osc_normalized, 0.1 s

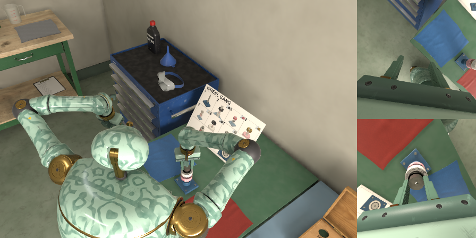R 437 -66 959, 1 1 -100, -54 84 0, 33. L 407 281 1099, 33 -1 -94, 0 -100 1, 60. Base. Camera -341 -386 2050, 66 31 -68, 42 -91 0

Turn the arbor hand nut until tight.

[0.000, 0.003, -0.001, -0.003, -0.002, -0.313, 0.57, 0.000, 0.000, 0.000, 0.000, 0.000, 0.000, -0.09, 0.000, 0.000, 0.000]
